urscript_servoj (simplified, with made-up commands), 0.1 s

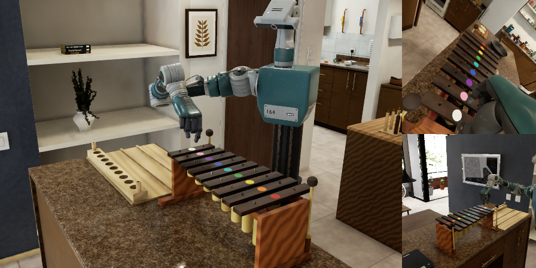R joints 59 66 -39 118 98 -78 -14, 454 -179 243, 2 1 -100, 48 88 2, 21, tips 16 22 124, 15 72 125, 6 44 67, -10 41 59, -21 40 53. Torso joints 876. Base. Camera 1519 431 663, -83 -45 -32, -48 88 1
servoj([1.0337, 1.1557, -0.6880, 2.0587, 1.7140, -1.3573, -0.2471])
rq_move(199)
set_thumb([0.016, 0.022, 0.124])
set_index([0.015, 0.072, 0.125])
set_middle([0.006, 0.044, 0.067])
set_ring([-0.010, 0.041, 0.059])
set_little([-0.021, 0.040, 0.053])
set_torso([0.876])
set_base([0.000, 0.000, 0.0000])

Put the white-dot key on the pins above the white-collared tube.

servoj([1.1425, 1.1102, -0.6637, 2.0191, 1.7576, -1.4656, -0.2035])
rq_move(197)
set_middle([0.006, 0.044, 0.073])
set_ring([-0.010, 0.040, 0.064])
set_little([-0.021, 0.039, 0.056])
set_base([0.000, 0.000, -0.0003])
